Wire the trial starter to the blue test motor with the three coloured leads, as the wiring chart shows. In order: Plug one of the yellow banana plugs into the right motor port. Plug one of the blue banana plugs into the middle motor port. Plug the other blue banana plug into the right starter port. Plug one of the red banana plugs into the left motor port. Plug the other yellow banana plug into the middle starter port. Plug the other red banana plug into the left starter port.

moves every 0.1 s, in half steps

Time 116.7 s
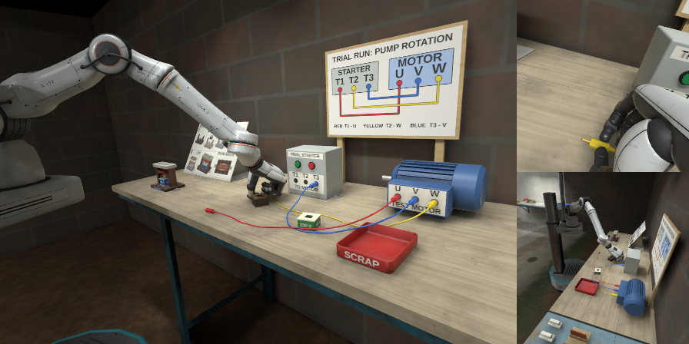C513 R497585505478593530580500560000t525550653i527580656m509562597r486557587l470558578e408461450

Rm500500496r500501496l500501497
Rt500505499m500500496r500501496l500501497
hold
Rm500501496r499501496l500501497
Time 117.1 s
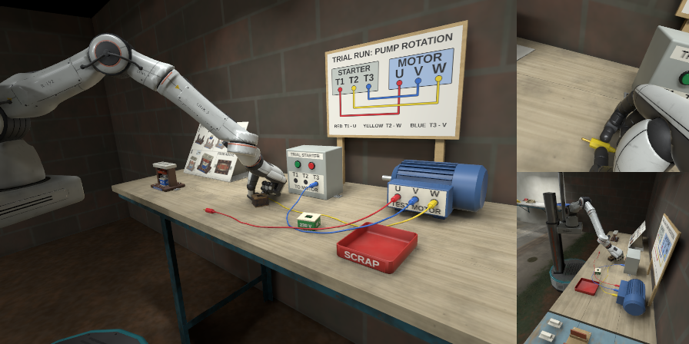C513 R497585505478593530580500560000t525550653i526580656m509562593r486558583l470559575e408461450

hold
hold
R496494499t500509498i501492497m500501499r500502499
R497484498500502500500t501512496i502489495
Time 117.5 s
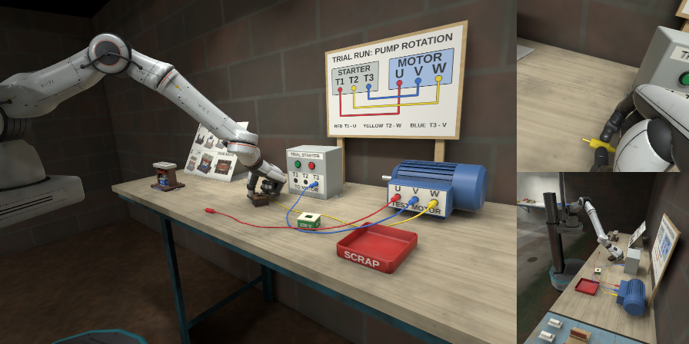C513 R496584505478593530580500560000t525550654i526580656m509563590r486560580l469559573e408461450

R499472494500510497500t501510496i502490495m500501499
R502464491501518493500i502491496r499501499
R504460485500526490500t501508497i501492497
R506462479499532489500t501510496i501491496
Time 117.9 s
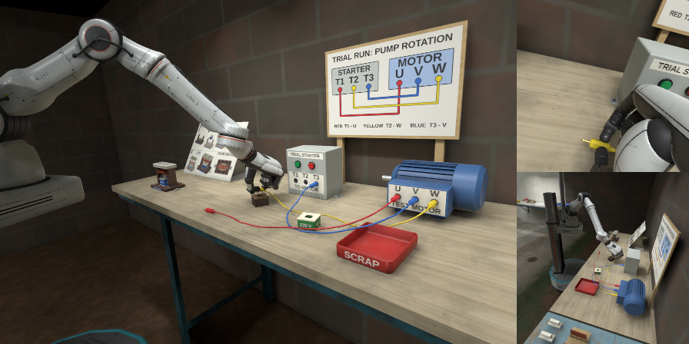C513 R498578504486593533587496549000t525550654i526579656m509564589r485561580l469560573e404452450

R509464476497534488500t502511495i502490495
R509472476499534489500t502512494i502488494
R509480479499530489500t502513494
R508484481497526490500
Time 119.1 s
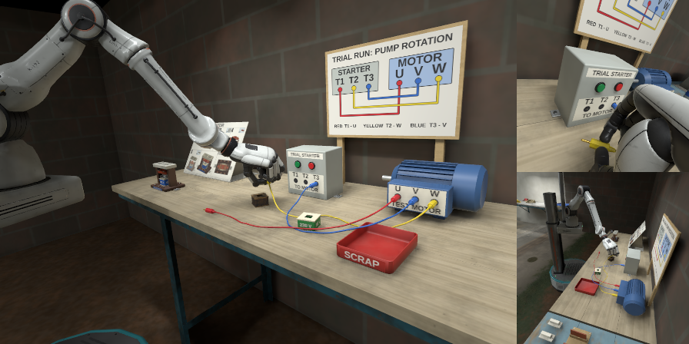C513 R506568491523593529597478491000t525551654i526579656m509564589r485561579l469560572e393438454

R512492482497526490500
R516492480497528488500
R517496478497530488500
R519498477497534488500
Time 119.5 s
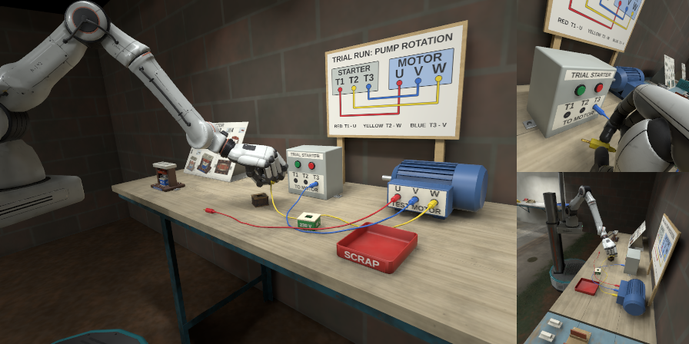C513 R510567486536591522591471471000t525551654i526579656m509564589r485561579l469560572e393439457

R523498477497536488500
R526500477497536488500
R529504482497538485500
R531510487497538485500
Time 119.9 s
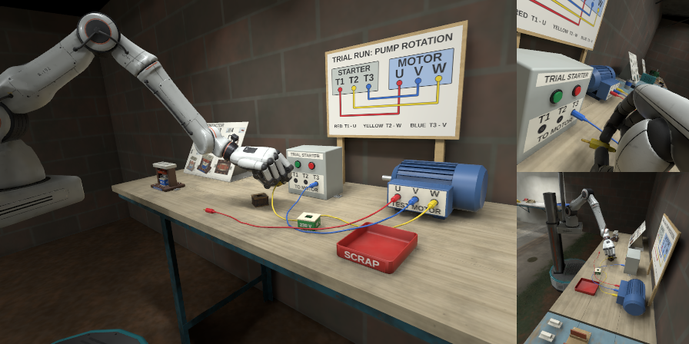C513 R515568481547588511579464451000t525551654i526579656m509564589r485561579l469560572e396444463

R531512494497534488500
R528512500497528490500
R525512507496520492500
R520512513497510495500
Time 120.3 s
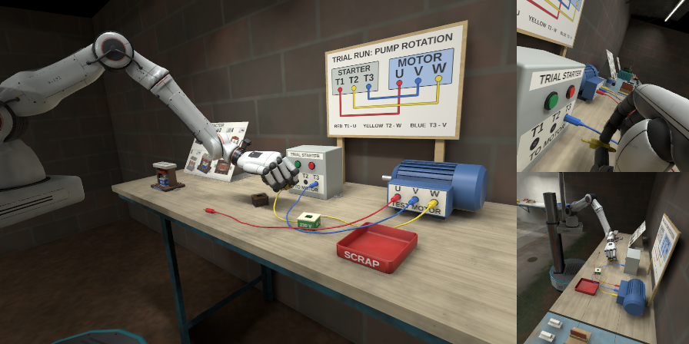C513 R522571480553585500565459436000t525551654i526579656m509564589r485561579l469560572e400455470

R513508510498504496500
R505500504500502497500t503513494i502489494
Rt502509496i501493496m500500499r500501499l500500499
R498496499t502506498i501496498
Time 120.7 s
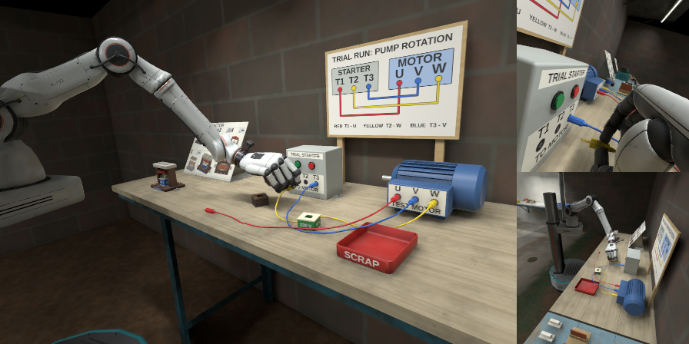C513 R524572481554584498564458435000t525550654i526579656m509564589r485561579l469560572e401458471

hold
Ri501495498
hold
hold
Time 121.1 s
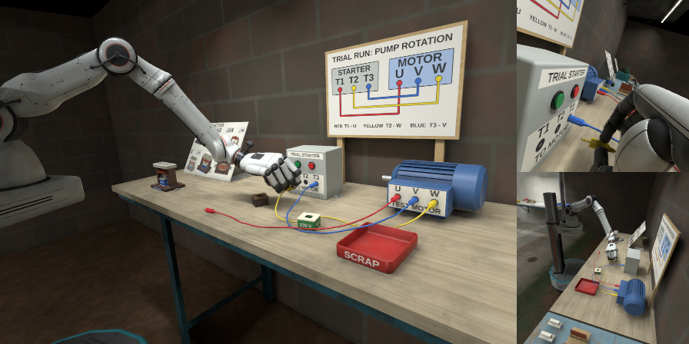C513 R524572481554584498564458435000t525550655i526580657m509564588r486561579l468560572e401458471

hold
R516496515500502500500
R531496532501504498500
R529498534t502508496i501493497m500500501l501500501
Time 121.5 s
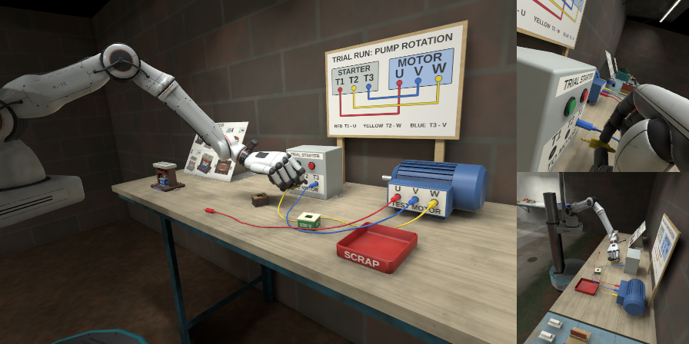C513 R529572486554584498562458434000t525550655i526580657m509564588r486561579l468560572e402461473

R520498526501502498500t502509496i501492496
R513496516t502510495i502491495
R508494509t501509496i501492496
R503496505t501508496i501494497m500500499
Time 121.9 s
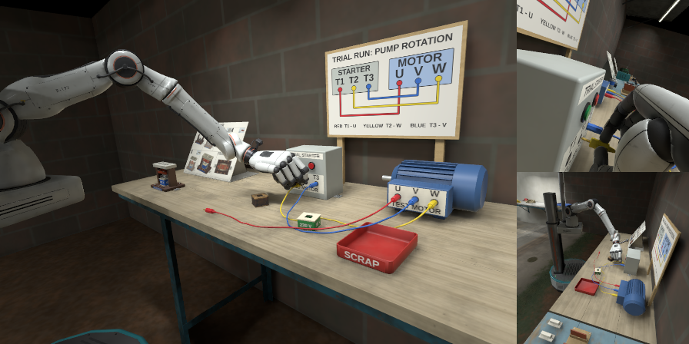C513 R532572489555584498562458434000t526550654i526579656m509564589r486561579l469560572e403466475

R503498505t501506497i501495498
hold
Rt502507497
Rt502506498
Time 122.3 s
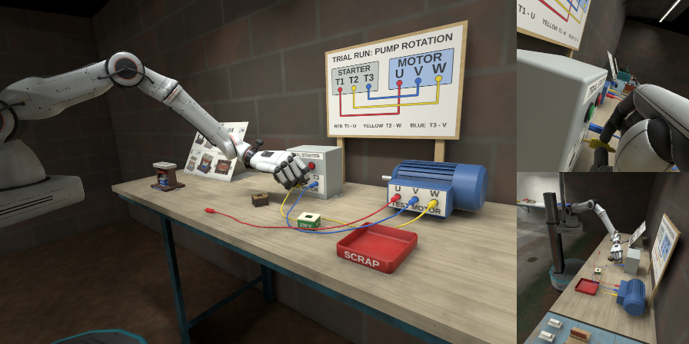C513 R532573490555584498562458434000t525550654i526580657m509564588r486561579l469560572e403467475

Rm500500501
Rt501506498
hold
R498496499t501508496i501494497
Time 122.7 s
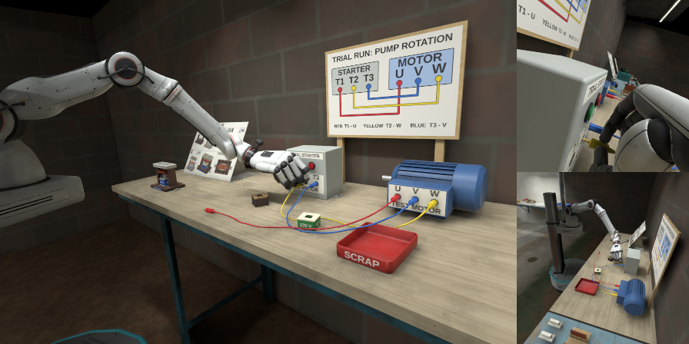C513 R532572490555584498562458434000t526551654i526579656m509564589r486561579l469560572e403467475

R499494502t501510495i501491496
R500492503t502512494i502489494
R502494504t502514493i503487493
R502494504t502516492i503486492
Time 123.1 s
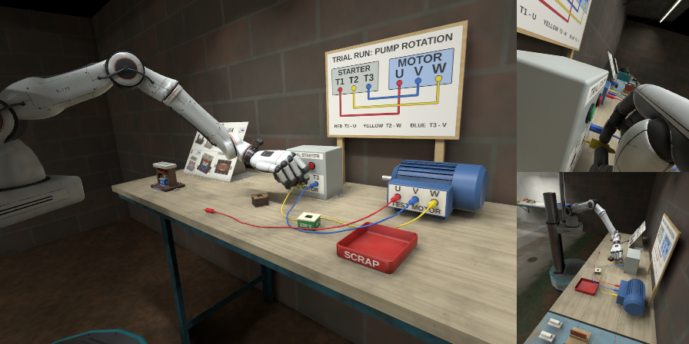C513 R533572490555584498562458434000t526551654i527579657m509564589r486561579l469560572e403467475

R503494505t503518491i503484491
R503494505t503520490i503482490
R504494508
R505494509
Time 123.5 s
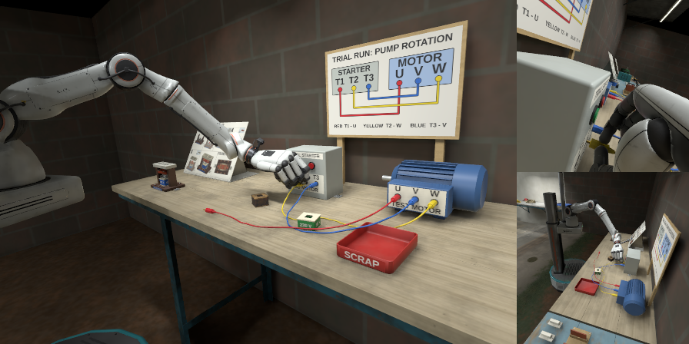C513 R533572491555584498562458434000t525551655i526578657m509564589r486561579l469560572e403468475

R508494509
R510494513
R512494514
R512494514
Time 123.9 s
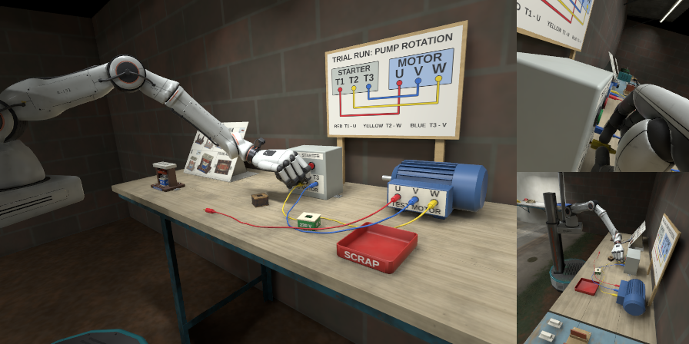C513 R535572492555584498562458434000t524551654i526578657m509564589r486561579l469560572e404469476

R510494513
hold
Rt504519490i504482488
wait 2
R500496503
R498496499
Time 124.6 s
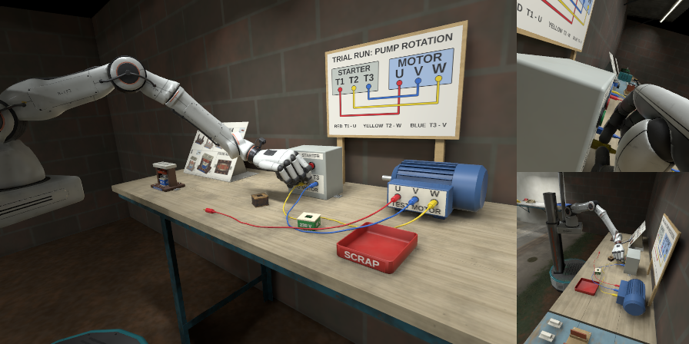C513 R535572493555584498562458434000t524551654i526578657m509564589r486561579l469560572e404470476

R495496496
R494496495
hold
hold
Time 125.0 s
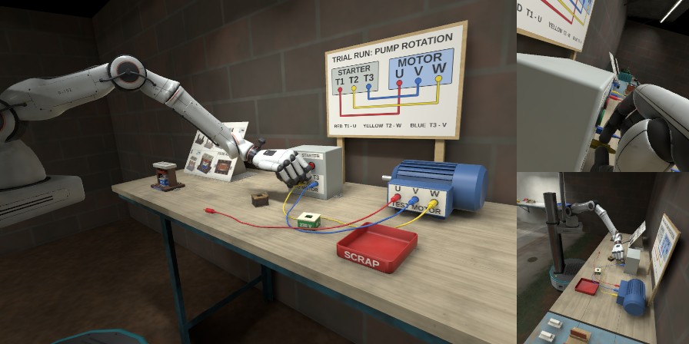C513 R535572492555584498562458434000t525551655i526578657m509564589r486561579l469560572e404469476

Rt502519490i503483489
Rt501509496i502491496
R496494499t499500500i499500500l500500501
R497494500500500500500t499499500i498501500l500500501
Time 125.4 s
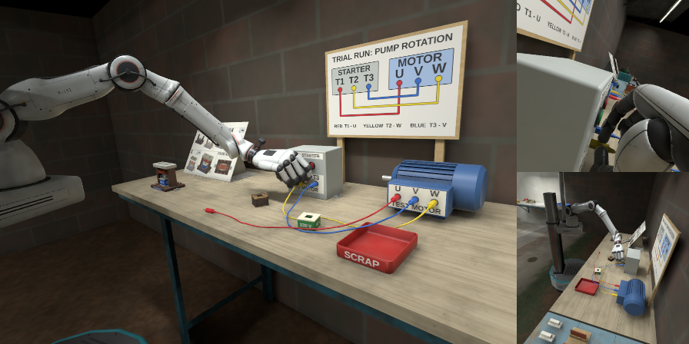C513 R535572492555584498562458434000t525551655i527578657m509564589r486561579l468560572e404469476

Rt500498499i499502499l501500500
Rt500498499i499502499l501500500
Rt500497500i499503500
Rt500494500i499508500m500499507r500499502l500500503
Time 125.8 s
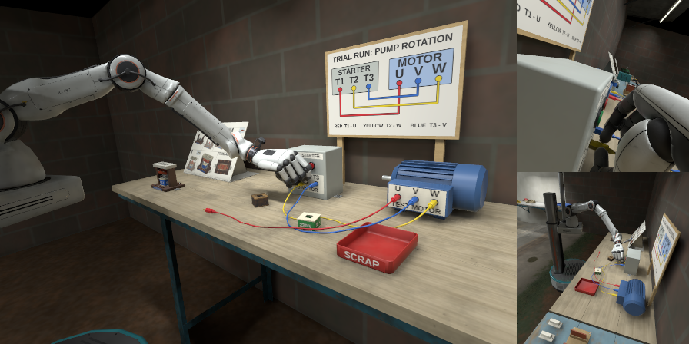C513 R535572492555584498562458434002t525549654i526581657m509564589r486561579l468560572e404469476

Rt500496500i499507500m500497510r500497509l501497507
Rt500498500m500498511r500498506l502495506
Rm500500508r500498509l501498506
Rt500501500m500500503r500499507l500501504
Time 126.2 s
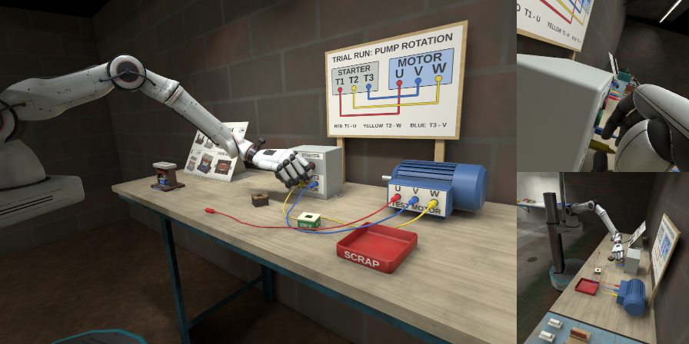C513 R535572492555584498562458434009t524544654i525588657m509561602r486558587l469555580e404469476

Rm500500503r500499506l500501504
Rm500500503
Rr500500501l501499501
R496490499l501499501
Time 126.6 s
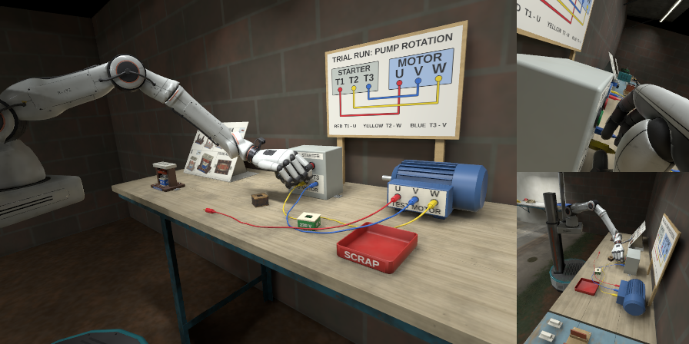C513 R535572492555584498562458434009t524545654i525588657m509561605r486557593l469556584e404469476

R490480500
R480464497500496500500
R471448492502490501500
R464438484502482501500
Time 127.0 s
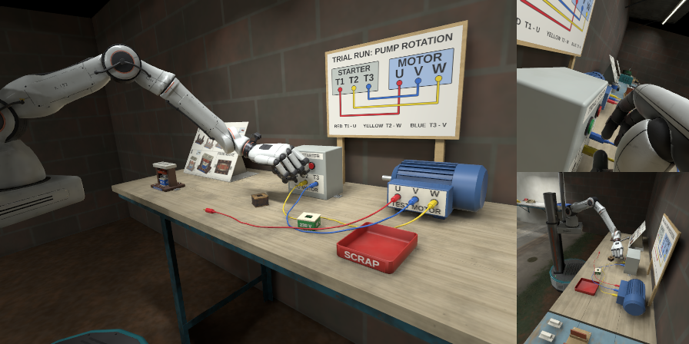C513 R531565492555584500564458436009t524545654i525588657m509561605r486557593l470556584e401460474

R458442479502470501500
R456456475504466498500
R459468475509468495500
R461478479511468493500
